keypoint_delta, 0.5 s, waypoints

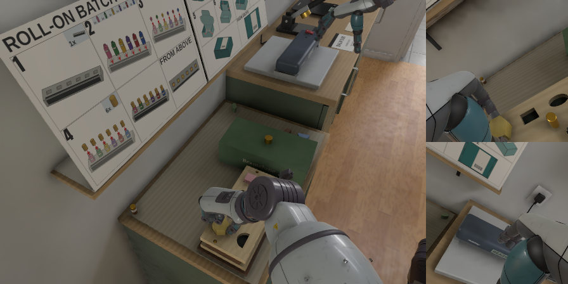R 426 499 989, -3 100 2, -78 -4 63, 119, tips 21 -14 152, 30 130 154, 6 130 155. L 3 686 396, -4 100 2, 88 4 -46, 19, tips 21 -29 153, 23 -82 155, 9 -55 79. Camera 783, -1 70 71, 100 2 0

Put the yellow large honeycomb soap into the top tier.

R499501501503498498503501498t500500500i500500500m500500500 L500502500486499507514500493t501490498i501510498m500500500
